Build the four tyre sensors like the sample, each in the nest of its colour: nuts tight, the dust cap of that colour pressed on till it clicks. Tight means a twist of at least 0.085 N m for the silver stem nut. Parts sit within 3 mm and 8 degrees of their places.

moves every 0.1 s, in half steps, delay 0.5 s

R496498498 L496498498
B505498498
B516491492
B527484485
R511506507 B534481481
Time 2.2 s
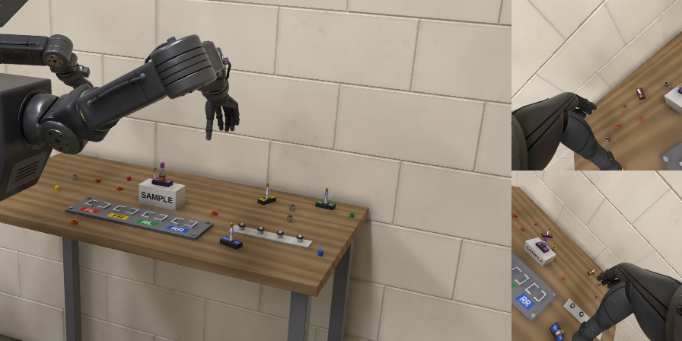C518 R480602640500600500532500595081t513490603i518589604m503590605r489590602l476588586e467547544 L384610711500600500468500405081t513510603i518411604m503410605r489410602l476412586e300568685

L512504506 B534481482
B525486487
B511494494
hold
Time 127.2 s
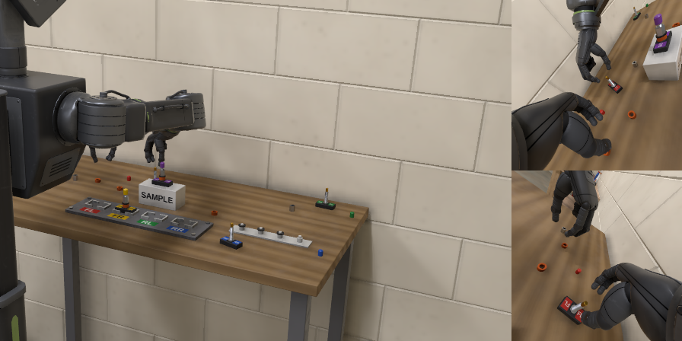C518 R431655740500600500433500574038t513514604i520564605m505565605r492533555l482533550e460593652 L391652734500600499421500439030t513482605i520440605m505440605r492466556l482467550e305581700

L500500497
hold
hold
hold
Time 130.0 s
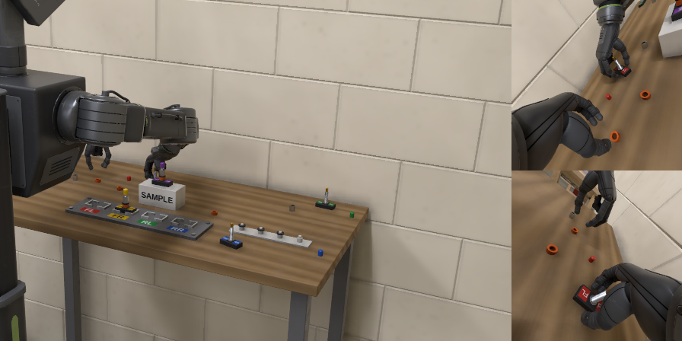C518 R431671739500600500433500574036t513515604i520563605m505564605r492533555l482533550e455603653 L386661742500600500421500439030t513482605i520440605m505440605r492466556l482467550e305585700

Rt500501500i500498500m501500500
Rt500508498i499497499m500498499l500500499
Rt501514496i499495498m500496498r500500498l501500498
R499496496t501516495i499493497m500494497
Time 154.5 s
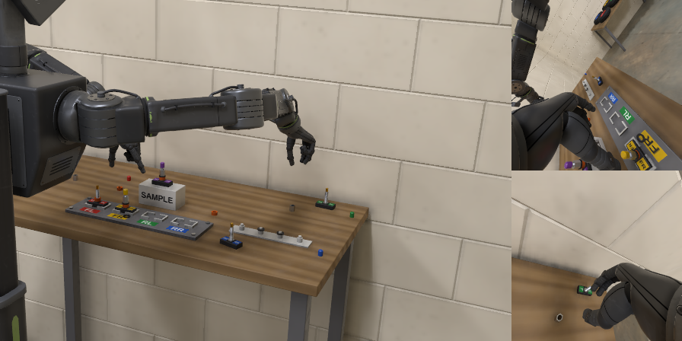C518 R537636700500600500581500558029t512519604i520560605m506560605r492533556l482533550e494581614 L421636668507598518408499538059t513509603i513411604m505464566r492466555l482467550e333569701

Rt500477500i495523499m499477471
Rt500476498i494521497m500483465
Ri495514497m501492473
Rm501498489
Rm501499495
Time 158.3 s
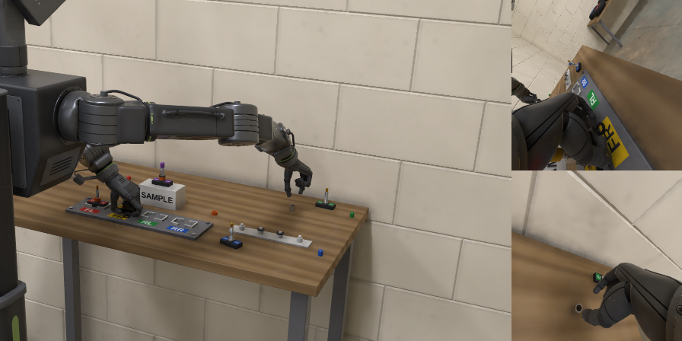C518 R537660700500600500581500558017t513518605i513560605m505537562r492533556l482533550e492591618 L421672669508598518407500538019t514482591i514439591m505464562r492466555l482467550e336597701

hold
hold
hold
L497496500
hold
L499498498
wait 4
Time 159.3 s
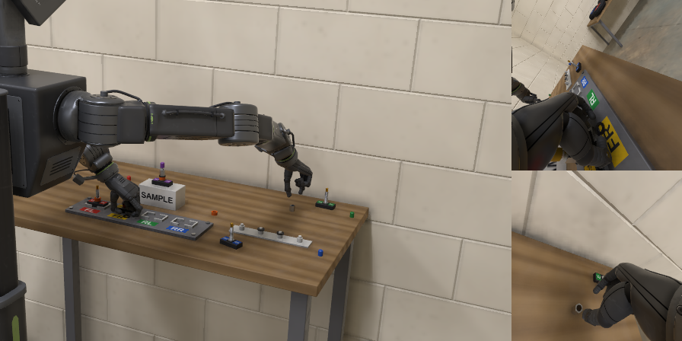C518 R536660700500600500581500558017t513518605i513560605m505537562r492533556l482533550e492591618 L421672669508598518407500538019t514482591i514439591m505464562r492466555l482467550e336597701

hold
L496498498
hold
hold
hold
L499498498
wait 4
L496498498
hold
hold
hold
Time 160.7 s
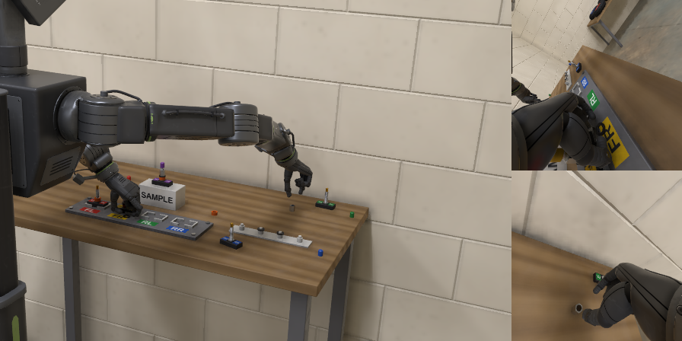C518 R536660700500600500581500558017t513518605i513560605m505537562r492533556l482533550e492591618 L421671669508598518407500538019t514482591i514439591m505464562r492466555l482467550e336597701

hold
L499498498
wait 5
L497498500
hold
hold
hold
L496498498
hold
hold
hold
hold
L499500498
L499502498
L499504498
L497506500
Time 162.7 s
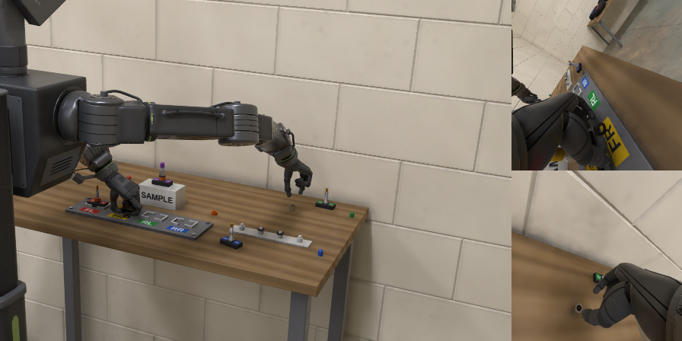C518 R536660700500600500581500558017t513518605i513560605m505537562r492533556l482533550e492591618 L421671669508598518407500538019t514482591i514439591m505464562r492466555l482467550e336596701

hold
L497504500
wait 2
L499500498
hold
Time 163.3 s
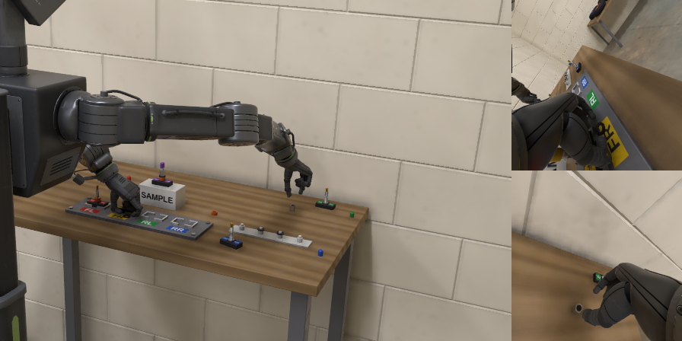C518 R536660700500600500581500558017t513518605i513560605m505537562r492533556l482533550e492591618 L421672669508598518407500538019t514482591i514439591m505464562r492466555l482467550e336597701

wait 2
L497500500
hold
L497502500
Li500501501
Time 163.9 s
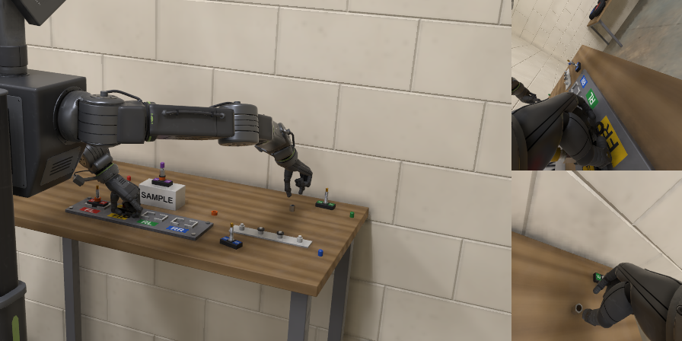C518 R536660700500600500581500558017t513518605i513560605m505537562r492533556l482533550e492591618 L421672669508598518407500538019t514482591i514439591m505464562r492466555l482467550e336598701

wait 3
Lt500496500i500504500
Lt501495500i501505500
hold
Li501504501
Lt500498500i500504501
Li500504501
Lt500498500i500505500
L497500500t500497500i500505500
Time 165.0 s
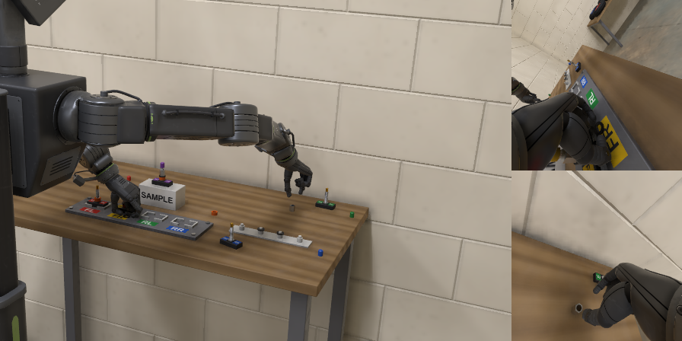C518 R536660699500600500581500558017t513518605i513560605m505537562r492533556l482533550e492591618 L421672669508598518407501538014t514480591i514442591m505464562r492466555l482467550e336598701

Lt500497500i500505500
Lt500499499i500501499
Lt501497498i501503498m500500498r500500498l500500498
Lm500500497
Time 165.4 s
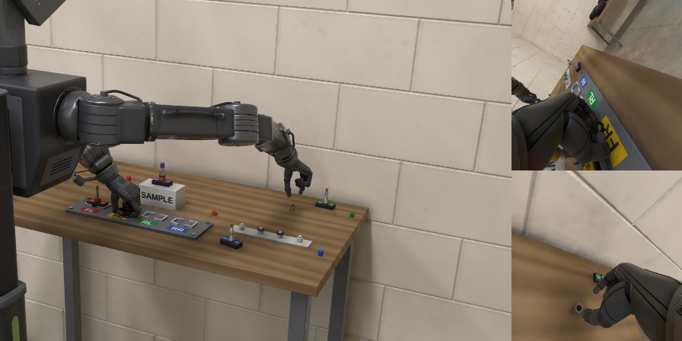C518 R536660699500600500581500558017t513518605i513560605m505537562r492533556l482533550e492591618 L421672669508598518407501538009t514476591i515446591m505464562r492466555l482467550e336598701

Lt501496499i501505499r500500497
Lm500500497l501500498
Lr500500498
Lm500500497r500500498l500500498
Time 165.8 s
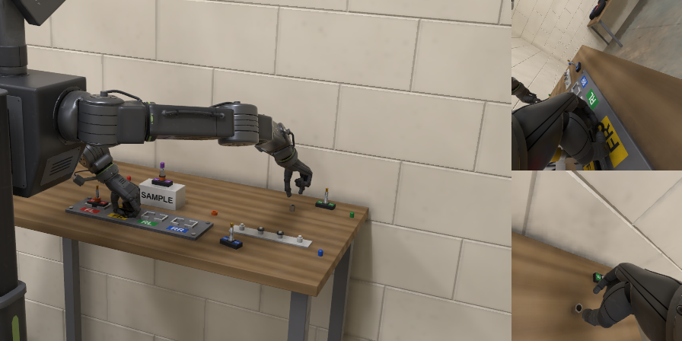C518 R536660699500600500581500558017t513518605i513560605m505537562r492533556l482533550e492591618 L421672669508598518407500538007t514476591i515448592m505464562r492466555l482467550e336597701

hold
L496502498m501500498r500500498l500500498
hold
L496496498t500495498m500499498r500499498l500499499
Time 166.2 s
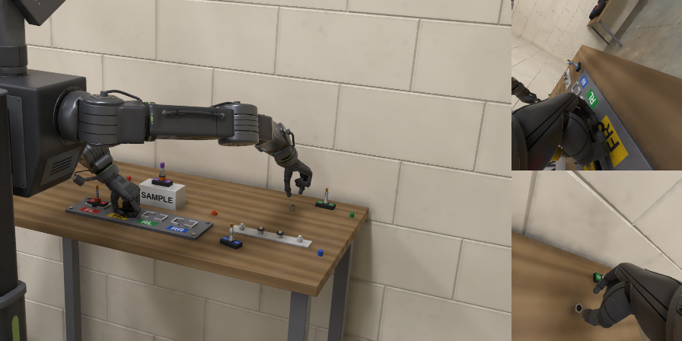C518 R536660699500600500581500558017t513518605i513560605m505537562r492533556l482533550e492591618 L421672669508598518407500538007t515476591i515449592m505464558r492467552l483467547e336597701

L496490498
L499482498
L499478498
L499476498i500504497r500499499l500499499
L497476497
L496470498
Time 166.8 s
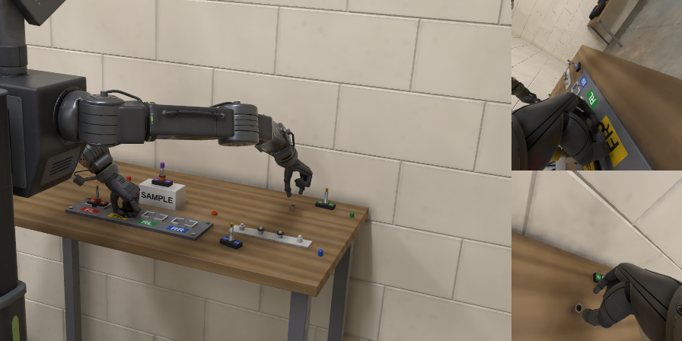C518 R536660700500600500581500558017t513518605i513560605m505537562r492533556l482533550e492591618 L421672669508598518407500538007t515476591i515449592m505463554r492466549l482466545e336597701

L496464498
L494442502
L490418506
L475398514
